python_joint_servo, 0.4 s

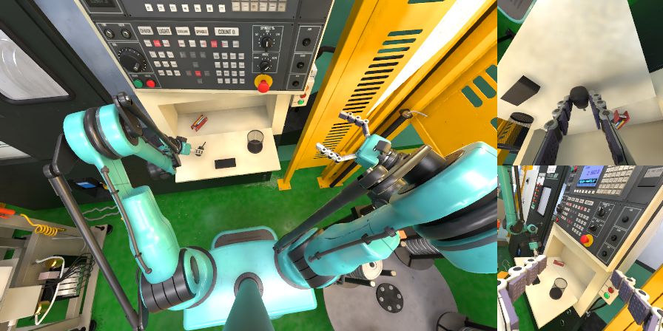R joints 63 10 148 86 105 76, 373 -302 1224, 74 67 -7, 66 -71 22, 116. L joints 11 49 163 25 74 140, 574 179 868, 34 -35 -87, 46 87 -17, 33. Torso joints 226. Camera 37 -9 1713, 45 -6 -89, -14 -99 0
right.servo_j([1.096, 0.167, 2.589, 1.499, 1.828, 1.326])
right.gripper.move(0.116)
left.servo_j([0.197, 0.856, 2.843, 0.443, 1.298, 2.445])
left.gripper.move(0.033)
torso.move(0.226)

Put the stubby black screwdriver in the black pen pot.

left.servo_j([0.201, 0.813, 2.826, 0.445, 1.298, 2.441])
left.gripper.move(0.000)
